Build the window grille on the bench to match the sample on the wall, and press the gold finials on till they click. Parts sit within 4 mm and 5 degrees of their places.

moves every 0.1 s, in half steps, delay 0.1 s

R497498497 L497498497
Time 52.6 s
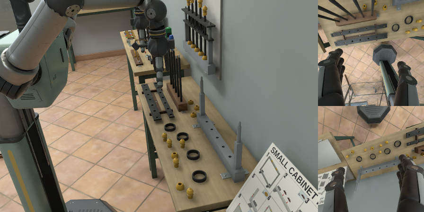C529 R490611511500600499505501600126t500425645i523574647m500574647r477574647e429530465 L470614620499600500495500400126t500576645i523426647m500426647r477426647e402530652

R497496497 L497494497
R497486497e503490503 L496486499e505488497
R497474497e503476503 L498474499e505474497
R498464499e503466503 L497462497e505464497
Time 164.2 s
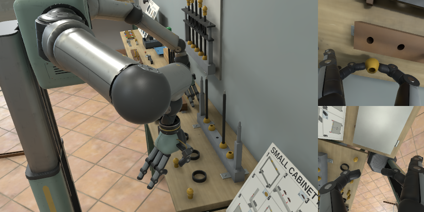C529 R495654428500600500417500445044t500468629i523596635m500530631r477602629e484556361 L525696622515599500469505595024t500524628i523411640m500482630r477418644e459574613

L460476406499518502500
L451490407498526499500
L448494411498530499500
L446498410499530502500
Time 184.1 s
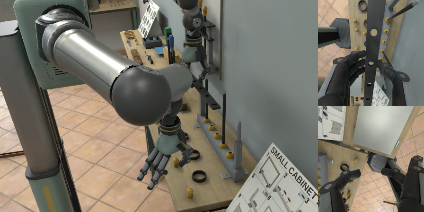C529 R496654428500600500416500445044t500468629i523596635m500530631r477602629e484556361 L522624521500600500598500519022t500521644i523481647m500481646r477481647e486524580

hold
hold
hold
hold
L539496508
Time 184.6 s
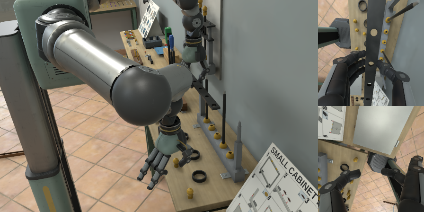C529 R496654428500600500417500445044t500468629i523596635m500530631r477602629e484556361 L522625522500600500598500519022t500521644i523481647m500481646r477481647e486525580

L581496517
L598498520502502501500
L590500520
L561508513
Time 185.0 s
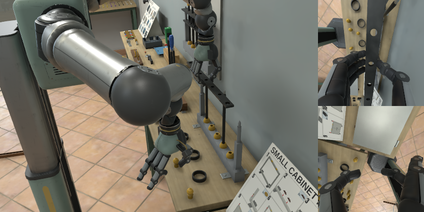C529 R496654428500600500416500445044t500468629i523596635m500530631r477602629e484556361 L536625524499600501598501519022t500521645i523481647m500481646r477481647e489526574

L525516508
L503520505
L496520505
L495522503
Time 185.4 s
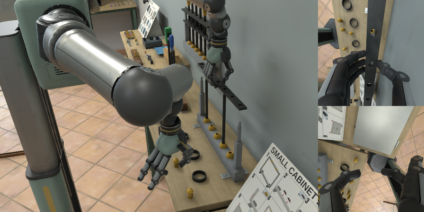C529 R496655428500600500417500445044t500468629i523596635m500530631r477602629e484556361 L546630526499600501598501518022t500521645i523481647m500481646r477481647e492530569

L498522499
L498522499
L497520501
L497520503
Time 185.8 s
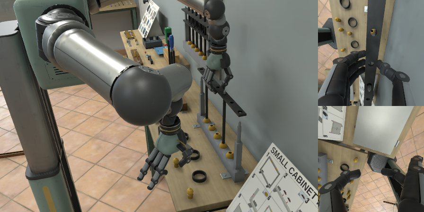C529 R496654428500600500417500445044t500468629i523596635m500530631r477602629e484556361 L546636526499600501598501518022t500521645i523481647m500481646r477481647e493534568

L495520503
L495520503
L497520501
L497522501
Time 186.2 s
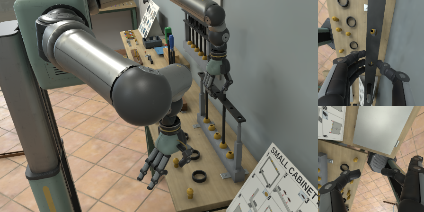C529 R496654428500600500416500445044t500468629i523596635m500530631r477602629e484556361 L546642526499600501598501518022t500521645i523481647m500481646r477481647e493537568

L497520501
L500508506
L502498513
L503492511i500519492
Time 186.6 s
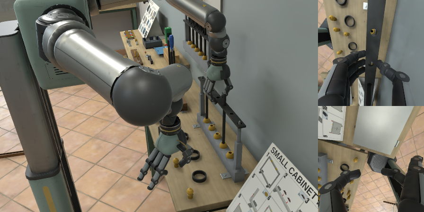C529 R496655428500600500416500445044t500468629i523596635m500530631r477602629e484556361 L546647526499600501598501518022t500521645i523481647m500481646r477481647e494541567

hold
L501494504
hold
hold
L500494506
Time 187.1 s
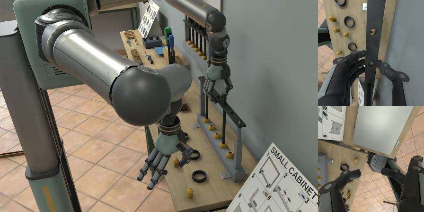C529 R495654428500600500416500445044t500468629i523596635m500530631r477602629e484556362 L546647527499600501598501518021t500520645i523481647m500481646r477481647e494541568

L500494508
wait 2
L497500501503500499500e503498482
L495506496
L495504494
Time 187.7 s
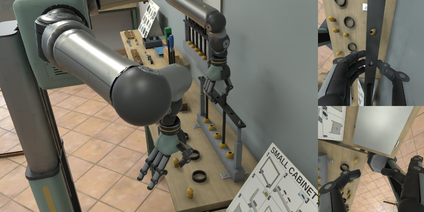C529 R496654428500600500416500445044t500468629i523596635m500530631r477602629e484556362 L546648527499600502598501518022t500520645i523481647m500481646r477481647e494541567

L494500494
hold
L493500496502502501500
L494502498
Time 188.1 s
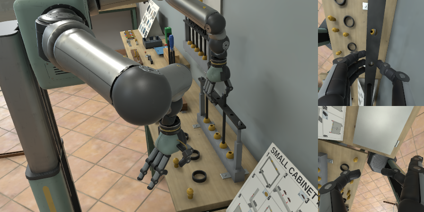C529 R496654428500600500417500445044t500468629i523596635m500530631r477602629e484556362 L546648526499600502598500518022t500521645i523481646m500481646r477482646e494541566

L494502498500500500500
L497498501
L499496504
hold
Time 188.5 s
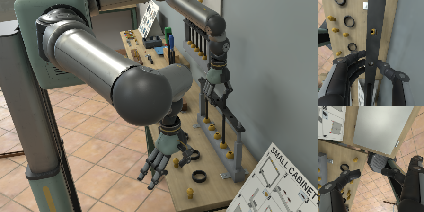C529 R496655428500600500416500445044t500468629i523596635m500530631r477602629e484556361 L546650526499600502598501518022t500521645i523481646m500481646r477481646e494542565

hold
hold
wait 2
L497492503
hold
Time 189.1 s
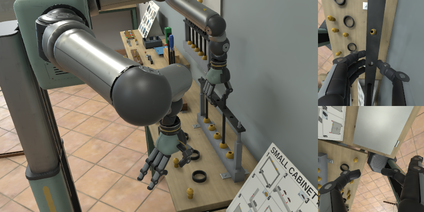C529 R496654428500600500416500445044t500468629i523596635m500530631r477602629e484556361 L546650526499600502598501518022t500521645i523481647m500481646r477482646e494542565

hold
hold
L495510503
L495526503
L497536503
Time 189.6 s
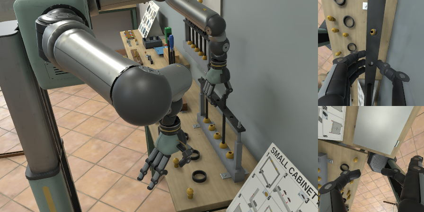C529 R496654428500600500417500445044t500468629i523596635m500530631r477602629e484556361 L546651526499600502598501518022t500521645i523481646m500481646r477482646e494543566

L497538501
L497536501
L497530501
L496522501
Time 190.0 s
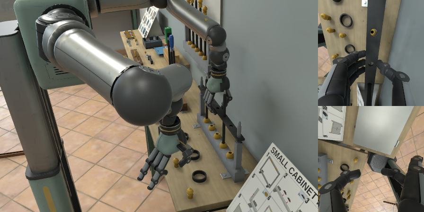C529 R496655428500600500416500445044t500468629i523596635m500530631r477602629e484556361 L546661526499600502598501518022t500521645i523481646m500481646r477481646e495549563

L495514503
L495504503
L497498501
hold
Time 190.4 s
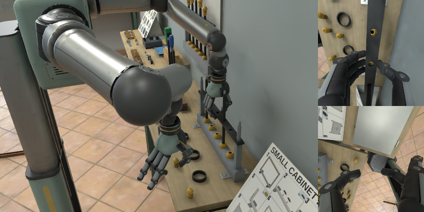C529 R496654428500600500417500445044t500468629i523596635m500530631r477602629e484556361 L546665526499600502598501518022t500521645i523481647m500481646r477481646e495552563

hold
L497494501
hold
hold
hold
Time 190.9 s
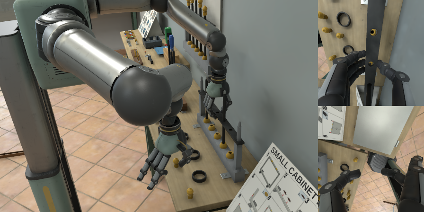C529 R496655428500600500416500445044t500468629i523596635m500530631r477602629e484556362 L546665526499600502598501518022t500521645i523481647m500481646r477481646e495552563

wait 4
L496498501t500478491i500514495m500512496r500513495
Lt500493498i500504499m500504499r500504499
Lt500501500i500499500m500499500r500499500
hold
Li500499500m500499500r500499500
Lt500500499i500499500m500499500r500499500
Lt500503500i500497500m500497500r500497500
Lt500507500i500493500m500493500r500493500
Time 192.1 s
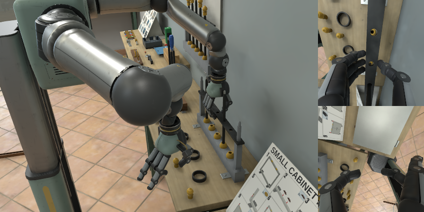C529 R496654428500600500416500445044t500468629i523596635m500530631r477602629e484556362 L546665526499600502598501518027t500524645i523479647m500479647r477479647e495552562

Lt500511500i500490500m500490500r500490500
Lt500508500m500492500
Lt500504500
hold
